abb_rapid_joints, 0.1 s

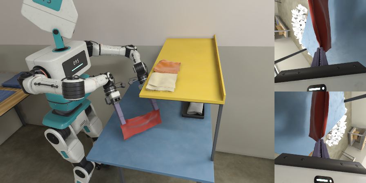R joints 97 11 -110 112 65 -100 51, 452 -103 150, 48 -39 -78, 61 -49 62, 3. L joints 73 38 -80 100 60 -55 -63, 586 66 150, 49 -39 -78, -61 49 -63, 2. Torso joints 378. Base. Camera 887 -815 841, -36 77 -52, 92 37 -9
T_ROB_R: MoveAbsJ [97.3,11.2,-110.0,112.2,65.3,-100.0,50.8], vmax, fine, tool0;
T_ROB_R: g_MoveTo 2.9;
T_ROB_L: MoveAbsJ [72.7,38.5,-80.2,100.0,60.5,-55.4,-63.5], vmax, fine, tool0;
T_ROB_L: g_MoveTo 2.4;
Set_torso [377.6];
Set_base [0.0,0.0,0.0];

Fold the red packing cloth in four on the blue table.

T_ROB_R: MoveAbsJ [97.3,11.3,-110.0,112.3,65.3,-100.1,50.8], vmax, fine, tool0;
T_ROB_R: g_MoveTo 5.0;
T_ROB_L: MoveAbsJ [72.7,38.5,-80.2,100.0,60.4,-55.4,-63.4], vmax, fine, tool0;
T_ROB_L: g_MoveTo 0.0;
Set_base [0.1,0.0,0.0];
